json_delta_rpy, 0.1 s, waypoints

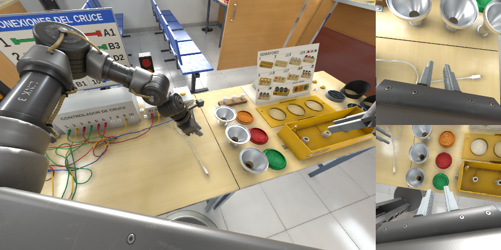R 441 -374 298, 30 30 -91, 71 -71 0, 26. L 507 21 99, 17 -52 -84, -95 -31 0, 25. Base. Camera 125 12 615, 62 10 -78, 16 -99 0

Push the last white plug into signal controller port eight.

{"right": {"position": {"x": -0.1, "y": -0.3, "z": -0.8}}, "left": {"position": {"x": -29.9, "y": -9.3, "z": -3.4}, "rotation": {"roll": -0.4, "pitch": 0.4, "yaw": -21.3}}, "base": {"forward": 0.4, "left": 0.0, "turn_left": 0.0}}
